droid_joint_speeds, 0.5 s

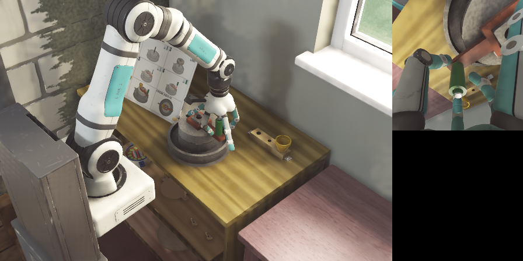R joints 1 19 118 0 42 7, 523 -5 148, 1 0 -100, 99 -13 1, 42, tips 0 -30 146, 109 -36 132, 17 23 146, -17 23 146, -111 -36 131. Torso joints 682. Base. Camera -381 -832 1199, 53 54 -66, 72 -70 0

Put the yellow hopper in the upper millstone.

[0.00, -0.19, -0.06, 0.00, 0.24, 0.00, 0.47, 0.000, -0.034, 0.002, 0.003, 0.000, -0.003, 0.020, 0.027, 0.001, -0.020, 0.029, 0.001, -0.002, -0.001, -0.002, 0.000, 0.000, 0.000, 0.000]
